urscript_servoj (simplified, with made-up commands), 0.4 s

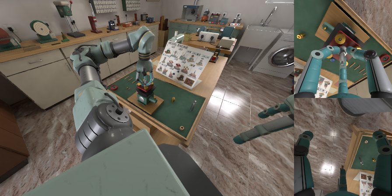R joints 112 14 -77 103 -110 127 139, 383 -3 292, 0 0 -100, 0 100 0, 142, tips 0 -82 147, 71 41 147, -71 41 147. L joints 45 93 -29 115 -128 130 155, 314 500 176, 0 0 -100, -100 3 0, 19, tips 0 17 146, 15 -9 147, -15 -9 146. Torso joints 276. Base. Head 59 45. Camera 67 72 534, 37 61 -70, 85 -52 0
right: servoj([1.9489, 0.2432, -1.3429, 1.8034, -1.9215, 2.2228, 2.4309])
right: rq_move(0)
right: set_thumb([0.000, -0.082, 0.147])
right: set_index([0.071, 0.041, 0.147])
right: set_middle([-0.071, 0.041, 0.147])
left: servoj([0.7837, 1.6289, -0.4976, 2.0107, -2.2331, 2.2770, 2.7061])
left: rq_move(221)
left: set_thumb([0.000, 0.017, 0.146])
left: set_index([0.015, -0.009, 0.147])
left: set_middle([-0.015, -0.009, 0.146])
set_torso([0.276])
set_base([0.000, 0.000, 0.0000])
set_head([1.0220, 0.7786])

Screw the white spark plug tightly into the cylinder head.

right: servoj([1.9492, 0.2413, -1.3436, 1.8015, -1.9217, 2.2229, 2.4307])
left: servoj([0.7830, 1.6337, -0.5061, 2.0106, -2.2213, 2.2576, 2.7144])
left: rq_move(255)
left: set_thumb([0.000, 0.010, 0.147])
left: set_index([0.011, -0.006, 0.147])
left: set_middle([-0.016, -0.009, 0.146])
